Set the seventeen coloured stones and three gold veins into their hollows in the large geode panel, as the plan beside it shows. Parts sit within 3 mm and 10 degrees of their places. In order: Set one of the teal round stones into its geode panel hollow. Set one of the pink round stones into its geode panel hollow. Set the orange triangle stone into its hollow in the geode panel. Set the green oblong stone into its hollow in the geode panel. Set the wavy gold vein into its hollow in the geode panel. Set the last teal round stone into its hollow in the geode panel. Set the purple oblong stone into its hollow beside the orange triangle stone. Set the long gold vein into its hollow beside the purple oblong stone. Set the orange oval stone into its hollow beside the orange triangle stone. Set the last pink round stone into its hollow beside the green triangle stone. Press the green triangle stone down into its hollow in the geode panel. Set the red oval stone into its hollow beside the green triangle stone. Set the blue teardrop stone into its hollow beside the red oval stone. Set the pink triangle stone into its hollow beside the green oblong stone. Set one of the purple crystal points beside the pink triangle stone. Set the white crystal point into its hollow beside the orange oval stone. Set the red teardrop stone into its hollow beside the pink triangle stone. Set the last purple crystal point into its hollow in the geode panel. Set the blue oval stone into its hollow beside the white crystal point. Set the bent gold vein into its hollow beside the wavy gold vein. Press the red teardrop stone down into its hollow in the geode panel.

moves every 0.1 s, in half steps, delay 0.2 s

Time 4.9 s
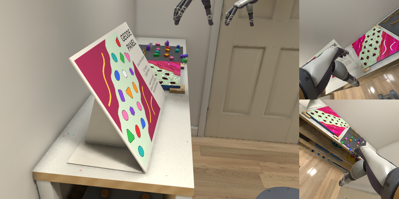C527 R615551559500600500401500511096t515488623i521606624m504606625r487607622l472604602e694443546 L544535471500600500599500489096t515512623i521394624m504394625r487393622l472396602e581485385

hold
Rm500498500
Ri498500500m500481499r500489501l500498501
Ri496500500m500456485r500458494l502476507
Ri495500500m502445462r502437467l506446496
Rm502458456r503449447l507439468
Ri498500500m502482469r502476456l505461455
Rr501496479l501489465
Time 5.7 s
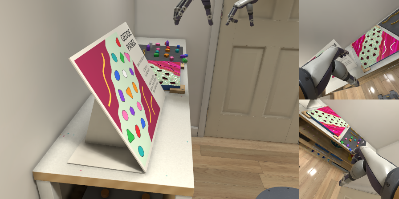C527 R615551559500600500401500511076t515488623i517605624m505553600r488551603l476563606e694443546 L544535471500600500599500489096t515512623i521394624m504394625r487393622l472396602e581485385

Rm500499494l500501483
Rt500501500i500499500m500500495r500501495
R504500501499502499500t500511501i500489501r500501496l501500497 L503500497
R510500504497506497500t500514501i500488501 L508498494500500503500
R527502515493518496500t500515501i500485501 L525492482500500506500
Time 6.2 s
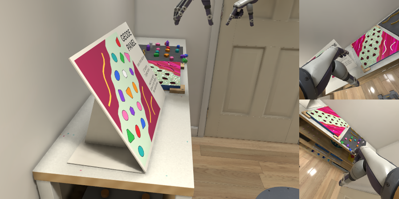C527 R615551559500600500401500511071t515488623i516605624m506543576r490540569l478539561e694443546 L544535471500600500599500489096t515512623i521394624m504394625r487393622l472396602e581485385

R550504526486532492500t500511500i500493500 L546486469502498510500
R576504536477546486500t500506500i500494500 L567482453502498516500
R593506544471556484500t500507500i500494500r500500499l500500499 L579480443502498518500
R600506548470560482500t500515499i500484499m500500497r500500497l500500498 L586478438501498520500
R602508550470562482500t500501500i500499500m501500500r500500499l500500499 L587478437501498520500
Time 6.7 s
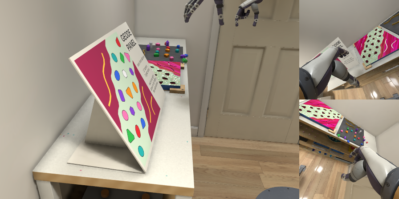C527 R627552565506599487407510535043t515507624i516587625m506544574r490540566l479539560e697441543 L553533464491600501599509490096t515512623i521394624m504394625r487393622l472396602e582481379

R602508552471562481500t500496500m500500501r500500501l500500501e500490486 L586478438501498520500
R602510552470562480500l500500501e496496496 L586478438501498520500
R597510548471558481500r500500501e482496502 L582478443502498518500
R590508541474552484500e462492508 L574480449500498517500e524450489
R566506532481538488500e456492508 L554486460500498511500e527442498
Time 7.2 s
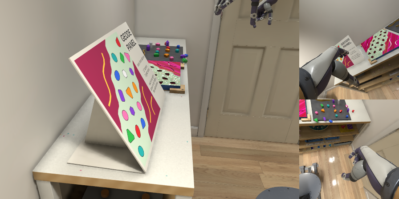C527 R652553576505591458440536571041t515509624i516585625m506544575r490540566l479539560e699439539 L574527449473596503596527492096t515512623i521394624m504394625r487393622l472396602e585474368

R539504520488522492500e465496508 L533492476499498507500e526450502
R516502509496510496500 L515498490e514474502
Le506488503
hold
hold
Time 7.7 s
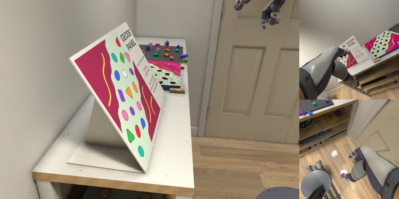C527 R664554581499585447461549578041t515508624i516585625m506544575r490540566l479539560e692438541 L584524442465594503594535493096t515512623i521394624m504394625r487393622l472396602e590463367

hold
B501500501
B505500509
B513500523
B523500538
R493500499 B531499552
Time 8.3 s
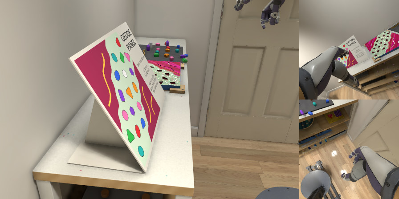C527 R663554581500585447461549578041t515508624i516585625m506544575r490540566l479539560e690438541 L584524441466594503594534493096t515512623i521394624m504394625r487393622l472396602e590463366

B536497562
B540496569
B541494573
B541491574
R501500499 B538490571
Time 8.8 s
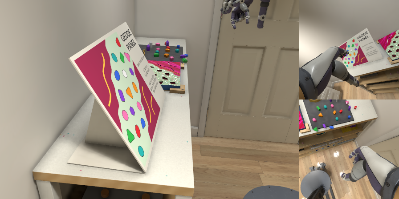C527 R623554577509585448448549570041t515508624i516585625m506544575r490540566l479539560e653438541 L569524425466594497593534510096t515512623i521394624m504394625r487393622l472396602e589463350

B531490563
B515494553
B502499540
B498501525
B499501511
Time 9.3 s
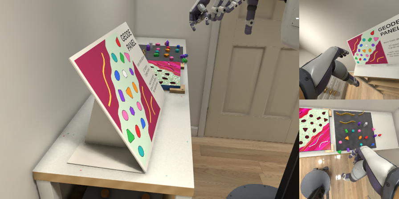C527 R565555560524585452431549553041t515508624i516585625m506544575r490540566l479539560e609438536 L554525400469594488588534535096t515512623i521394624m504394625r487393622l472396602e594463335

hold
Ri499500500
hold
hold
hold
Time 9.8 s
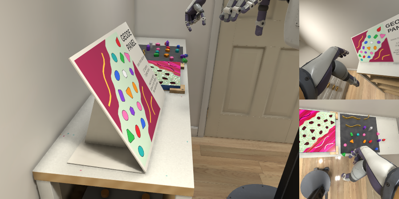C527 R562554556525585454428549550041t515508624i515585625m506544575r490540566l479539560e606438534 L558524395469594486586534539096t515512623i521394624m504394625r487393622l472396602e600463332

hold
hold
hold
hold
hold
